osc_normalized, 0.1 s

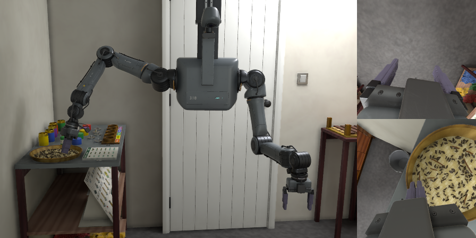R 185 -734 900, 24 -24 -94, -73 -69 0, 6. L 503 382 762, 0 0 -100, 0 -100 0, 94. Base. Camera 2040 -65 1439, -98 -4 -19, -4 100 1

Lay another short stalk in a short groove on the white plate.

[0.023, -0.047, -0.042, -0.003, 0.003, -0.073, 0.83, 0.000, 0.000, 0.000, 0.000, 0.000, 0.000, -1.00, 0.000, 0.000, 0.000]
